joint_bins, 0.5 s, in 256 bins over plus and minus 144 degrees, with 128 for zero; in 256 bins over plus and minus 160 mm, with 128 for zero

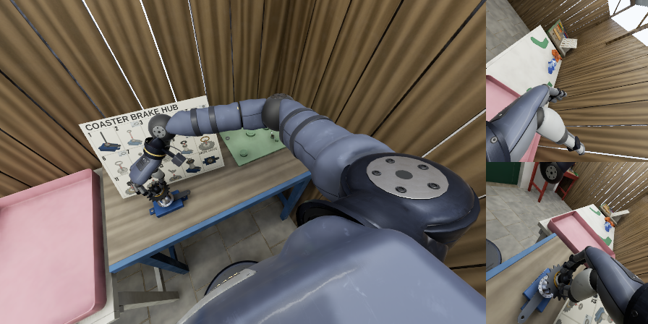R joints 69 25 -84 86 97 -55 -44, 496 27 985, 0 3 -100, -10 99 3, 18, tips 14 27 125, 23 60 125, 6 61 126, -10 40 60, -21 40 55. L joints 28 16 25 143 -5 -95 114, 476 444 1339, 100 1 7, -2 -92 40, 96, tips 15 12 123, 21 -106 124, 4 -106 125, -13 -107 122, -28 -104 102. Torso joints 818. Base. Head -36 55. Camera 108 -43 1519, 47 -34 -82, -59 -80 0

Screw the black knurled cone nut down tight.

124 131 129 142 91 129 183 8 129 132 126 128 126 127 128 126 127 128 129 126 127 129 126 128 128 128 128 128 128 128 255 128 128 128 128 128 128 128 128 128 128 128 128 128 128 128 127 128 128 128 128 128
